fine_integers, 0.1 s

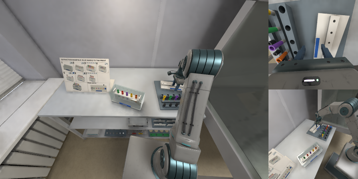R 605 -91 74, 0 -1 -100, 99 17 0, 56. Base. Camera 2 164 640, 67 12 -74, 17 -98 0
60480,-9098,7370,20235,23979,-68,5575,0,0,0

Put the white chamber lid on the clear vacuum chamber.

61020,-9305,7371,20414,23870,-26,5575,1,3,0
